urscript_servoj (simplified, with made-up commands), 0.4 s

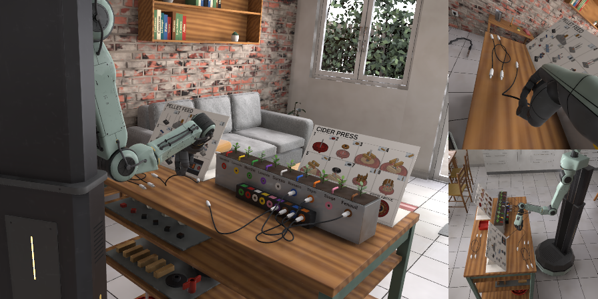R joints 33 7 101 36 -93 -51, 519 -123 928, -6 13 -99, 88 47 0, 0, tips 23 46 130, 26 61 131, 9 54 75, -14 52 67. Torso joints 767. Base. Camera -909 -567 1468, 94 18 -28, 20 -98 5
servoj([0.5706, 0.1172, 1.7710, 0.6246, -1.6310, -0.8905])
rq_move(255)
set_thumb([0.023, 0.046, 0.130])
set_index([0.026, 0.061, 0.131])
set_middle([0.009, 0.054, 0.075])
set_ring([-0.014, 0.052, 0.067])
set_torso([0.767])
set_base([0.000, 0.000, 0.0000])

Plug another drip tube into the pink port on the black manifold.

servoj([0.6559, 0.0544, 1.6914, 0.6363, -1.5654, -1.0421])
rq_move(254)
set_thumb([0.024, 0.057, 0.123])
set_index([0.027, 0.051, 0.124])
set_ring([-0.014, 0.052, 0.068])
set_base([0.000, 0.000, -0.0003])
